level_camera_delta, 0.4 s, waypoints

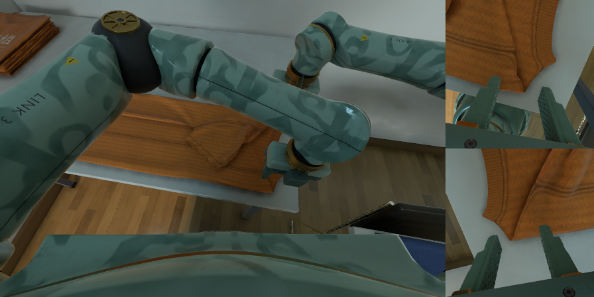R 165 408 332, -10 99 2, -98 -10 16, 44. L 131 408 132, -10 99 1, 98 10 -16, 45. Base. Head 0 63. Camera 472, 0 89 45, 100 0 0

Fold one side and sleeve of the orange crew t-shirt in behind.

R504520503500499500508 L500520499501500500500 B500500500
